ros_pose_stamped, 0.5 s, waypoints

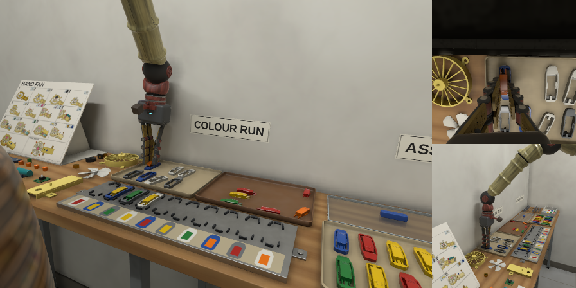R 708 233 36, -1 8 -100, 6 -99 -8, 13. Base. Camera 85 -257 267, 90 38 -22, 40 -92 4
pose: {position: {x: 0.7085, y: 0.2328, z: 0.0358}, orientation: {x: -0.999, y: -0.028, z: 0.005, w: 0.042}}
gripper: {position: 0.0133}
base: {forward: 0.0000, left: 0.0000, turn_left: 0.000}

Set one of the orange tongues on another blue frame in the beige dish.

pose: {position: {x: 0.7081, y: 0.2299, z: 0.0314}, orientation: {x: -0.999, y: -0.031, z: 0.004, w: 0.042}}
gripper: {position: 0.0086}
base: {forward: 0.0000, left: -0.0002, turn_left: -0.001}
